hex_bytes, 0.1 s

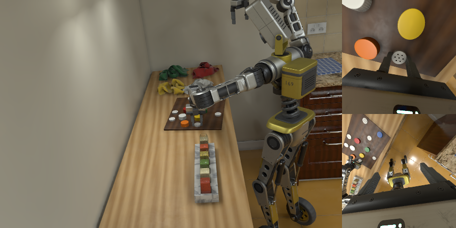R 362 456 2053, 0 100 0, 76 0 65, 110. L 34 950 1727, -1 100 0, 100 1 -10, 37. Base. Camera 974, -6 45 89, 99 13 0

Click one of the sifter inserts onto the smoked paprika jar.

8008008008008008000007F3802767800800800C0A800800800
